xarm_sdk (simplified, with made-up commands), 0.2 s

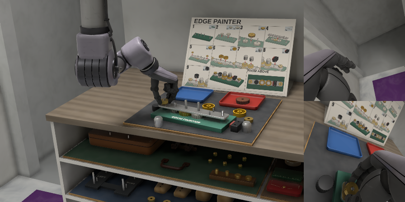R 402 -326 64, 0 2 -100, 62 -79 -1, 18, tips 15 30 124, 22 64 125, 5 62 125, -12 41 56, -27 39 52. L 592 425 230, 0 0 -100, -100 0 0, 96, tips 15 12 123, 26 -105 124, 5 -106 125, -16 -106 122, -40 -102 103. Base. Camera -985 -478 599, 92 13 -36, 11 -99 -7
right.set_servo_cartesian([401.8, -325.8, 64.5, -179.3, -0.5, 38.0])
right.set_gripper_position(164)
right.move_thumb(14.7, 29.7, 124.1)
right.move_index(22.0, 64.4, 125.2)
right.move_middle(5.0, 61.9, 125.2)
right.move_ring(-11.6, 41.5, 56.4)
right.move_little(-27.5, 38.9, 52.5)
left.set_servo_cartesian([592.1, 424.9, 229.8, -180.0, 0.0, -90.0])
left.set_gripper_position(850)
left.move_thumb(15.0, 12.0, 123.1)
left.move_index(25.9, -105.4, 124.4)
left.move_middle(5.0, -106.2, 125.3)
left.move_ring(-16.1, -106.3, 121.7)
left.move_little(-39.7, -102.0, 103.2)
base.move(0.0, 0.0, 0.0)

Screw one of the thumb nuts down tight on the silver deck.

right.set_servo_cartesian([402.8, -326.3, 64.5, -179.8, -0.1, 9.1])
right.set_gripper_position(35)
right.move_thumb(16.8, 48.4, 118.1)
right.move_index(21.1, 54.0, 121.6)
right.move_middle(5.0, 53.8, 121.5)
right.move_ring(-11.5, 41.5, 56.3)
right.move_little(-27.3, 39.4, 51.6)
left.set_servo_cartesian([592.3, 424.7, 229.9, -180.0, 0.0, -90.0])
base.move(0.0, 0.1, 0.0)
